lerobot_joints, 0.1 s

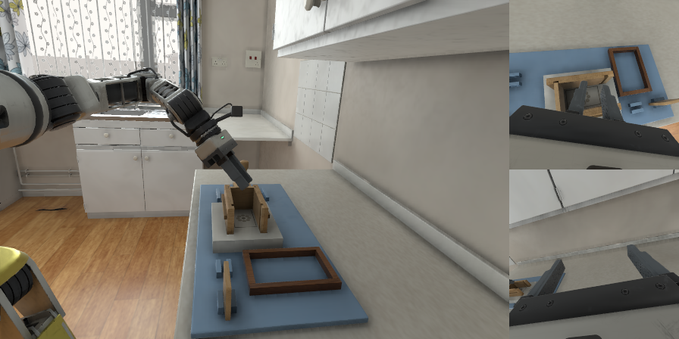R joints 1 52 64 121 -84 76 -9, 364 -436 376, 94 33 -7, 33 -94 -3, 110. L joints 116 77 -118 133 -123 59 60, 449 266 143, 66 -9 -74, -13 -99 0, 25. Torso joints 427. Base. Camera 505 -344 370, -5 95 -31, 100 7 5
{"right_j1.pos": 0.8, "right_j2.pos": 51.8, "right_j3.pos": 64.2, "right_j4.pos": 121.3, "right_j5.pos": -84.4, "right_j6.pos": 75.6, "right_j7.pos": -9.4, "right_grip.pos": 100, "left_j1.pos": 116.3, "left_j2.pos": 76.7, "left_j3.pos": -117.8, "left_j4.pos": 133.4, "left_j5.pos": -122.5, "left_j6.pos": 58.7, "left_j7.pos": 59.5, "left_grip.pos": 23, "t1.pos": 427.4, "forward.pos": 0.0, "left.pos": 0.0, "turn_left.pos": 0.0}

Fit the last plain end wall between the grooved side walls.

{"right_j1.pos": 0.8, "right_j2.pos": 51.7, "right_j3.pos": 64.2, "right_j4.pos": 121.3, "right_j5.pos": -84.4, "right_j6.pos": 75.6, "right_j7.pos": -9.4, "right_grip.pos": 100, "left_j1.pos": 114.8, "left_j2.pos": 74.8, "left_j3.pos": -117.0, "left_j4.pos": 133.1, "left_j5.pos": -120.6, "left_j6.pos": 53.0, "left_j7.pos": 53.2, "left_grip.pos": 23, "t1.pos": 427.4, "forward.pos": 0.0, "left.pos": 0.0, "turn_left.pos": 0.0}
